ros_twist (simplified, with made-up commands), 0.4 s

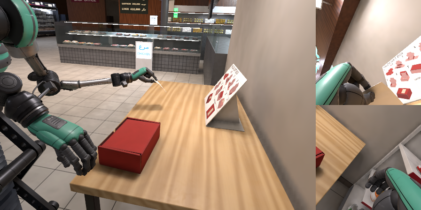R 391 -112 167, 14 -1 -99, 99 -10 14, 47, tips 15 16 124, 21 77 125, 4 77 125, -13 78 121, -27 80 109. L 506 619 181, 80 32 -50, -46 -19 -87, 0, tips 16 -42 123, 17 -52 125, 6 -45 63, -10 -43 56, -22 -42 50. Base. Camera 603 -472 487, -6 92 -39, 100 8 4

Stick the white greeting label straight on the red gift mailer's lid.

right_twist: {linear: {x: 0.000, y: 0.000, z: 0.000}, angular: {x: 0.00, y: 0.00, z: 0.00}}
right_gripper: {position: 0.046}
right_thumb: {thumb_x: 0.000, thumb_y: 0.000, thumb_z: 0.000}
right_index: {index_x: 0.000, index_y: 0.000, index_z: 0.000}
right_middle: {middle_x: 0.000, middle_y: 0.000, middle_z: 0.000}
right_ring: {ring_x: 0.000, ring_y: 0.000, ring_z: 0.000}
right_little: {little_x: 0.000, little_y: 0.000, little_z: 0.000}
left_twist: {linear: {x: -0.023, y: -0.212, z: -0.002}, angular: {x: -0.03, y: 0.00, z: -0.26}}
left_gripper: {position: 0.000}
left_thumb: {thumb_x: 0.000, thumb_y: 0.000, thumb_z: 0.000}
left_index: {index_x: 0.000, index_y: 0.000, index_z: 0.000}
left_middle: {middle_x: 0.000, middle_y: 0.000, middle_z: 0.000}
left_ring: {ring_x: 0.000, ring_y: 0.000, ring_z: 0.000}
left_little: {little_x: 0.000, little_y: 0.000, little_z: 0.000}
cmd_vel: {linear: {x: 0.000, y: 0.000}, angular: {z: 0.000}}
